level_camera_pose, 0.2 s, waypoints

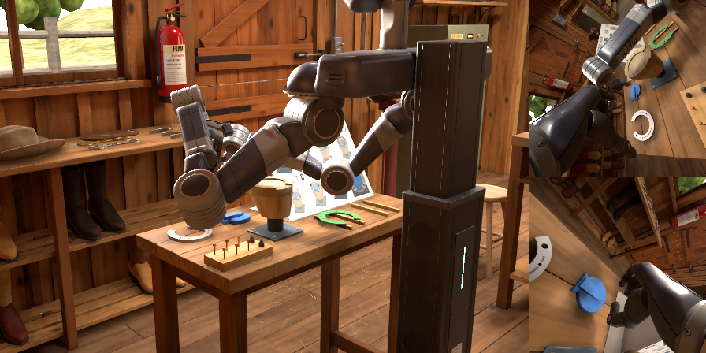R -93 509 1742, 32 92 21, -57 0 82, 19, tips 17 23 106, 17 70 107, 6 44 74, -10 40 66, -21 39 59. L -158 357 1495, -23 94 25, -48 12 -87, 72, tips 15 12 123, 16 -106 124, 6 -44 75, -10 -40 67, -22 -39 60. Base. Camera 1394, 0 25 97, 100 1 0
R477627685532592521443500582019t500500500i500500500m500500500r500500500l500500500 L461589624477594525452512413072t500500500i500500500m500500500r500500500l500500500 B500500500

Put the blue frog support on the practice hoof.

R477633686535591521449500586020t500498501i500503501m500500501r500500501l500500501 Lr500501499
